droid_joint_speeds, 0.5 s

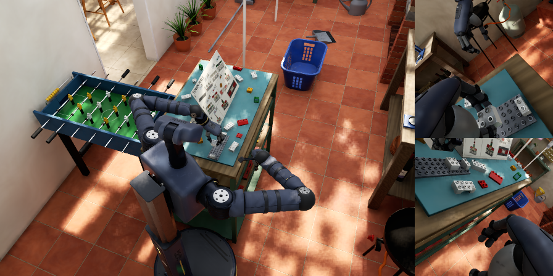R joints 86 43 -105 117 -124 43 -141, 474 -57 940, 1 1 -100, 65 76 1, 44, tips 15 17 124, 24 77 126, 6 76 125, -10 40 66, -21 39 59. L joints 79 72 -91 127 87 -47 -12, 412 194 973, 0 1 -100, -44 90 1, 25, tips 15 -26 124, 24 -66 125, 6 -66 125, -10 -43 56, -22 -42 51. Torso joints 735. Base. Camera -373 -751 2437, 40 51 -76, 73 -68 -7

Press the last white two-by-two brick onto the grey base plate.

[0.00, 0.00, 0.00, 0.00, 0.00, 0.00, 0.00, 0.54, 0.000, 0.000, 0.000, 0.000, 0.000, 0.000, 0.000, 0.000, 0.000, 0.000, 0.000, 0.000, 0.000, 0.000, 0.000, -0.17, -0.07, -0.07, -0.10, -0.10, 0.16, -0.10, 0.89, 0.000, 0.000, 0.000, 0.000, 0.000, 0.000, 0.000, 0.000, 0.000, 0.000, 0.000, 0.000, 0.000, 0.000, 0.000, 0.000, 0.000, 0.000, 0.000]
